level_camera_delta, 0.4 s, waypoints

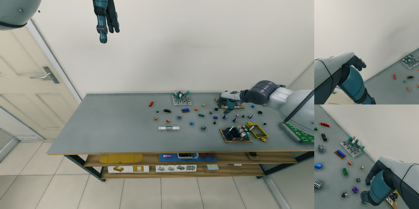R 426 529 501, 9 100 2, -26 0 96, 16, tips 21 32 153, 23 84 155, 8 54 93. L -168 93 465, -1 100 0, 2 0 -100, 119, tips 21 14 152, 30 -130 154, 6 -130 154. Base. Camera 645, 0 70 72, 100 0 0

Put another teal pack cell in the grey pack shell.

R417494627499473502499t500500500i499500500m500500500 L500499500500500500500 B500500500
